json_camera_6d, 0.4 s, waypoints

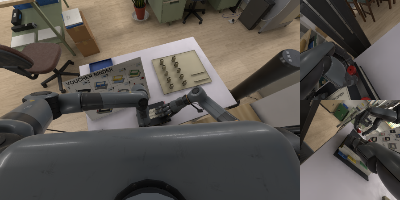R 137 81 802, -24 41 88, -92 20 -34, 28, tips 58 103 74, 33 142 97, 6 153 101, -22 144 97. L -46 137 713, -1 38 93, -24 -90 37, 29, tips 17 -24 124, 26 -70 125, 6 -70 124, -13 -41 66. Base. Head -4 68. Camera 1499, 0 -38 -93
{"right": {"position": [0.137, 0.081, 0.802], "rotation": [0.312, 0.893, -0.325, -0.919, 0.197, -0.340], "gripper": 0.028, "thumb": [0.058, 0.103, 0.074], "index": [0.033, 0.142, 0.097], "middle": [0.006, 0.153, 0.101], "ring": [-0.022, 0.144, 0.097]}, "left": {"position": [-0.046, 0.137, 0.713], "rotation": [-0.971, 0.220, -0.099, -0.241, -0.899, 0.365], "gripper": 0.029, "thumb": [0.017, -0.024, 0.124], "index": [0.026, -0.070, 0.125], "middle": [0.006, -0.070, 0.124], "ring": [-0.013, -0.041, 0.066]}, "base": [0.000, 0.000, 0.000], "head": [-0.066, 1.185]}

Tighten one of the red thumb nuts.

{"right": {"position": [0.142, 0.086, 0.812], "rotation": [0.312, 0.889, -0.335, -0.934, 0.222, -0.279], "gripper": 0.013, "thumb": [0.058, 0.104, 0.074], "index": [0.032, 0.138, 0.102], "middle": [0.006, 0.132, 0.119], "ring": [-0.021, 0.144, 0.097]}, "left": {"position": [-0.047, 0.139, 0.713], "rotation": [-0.370, 0.858, -0.355, -0.929, -0.343, 0.139], "gripper": 0.022, "thumb": [0.017, -0.028, 0.124], "index": [0.025, -0.065, 0.125], "middle": [0.006, -0.065, 0.124], "ring": [-0.013, -0.041, 0.066]}, "base": [0.000, 0.000, 0.000], "head": [-0.067, 1.185]}
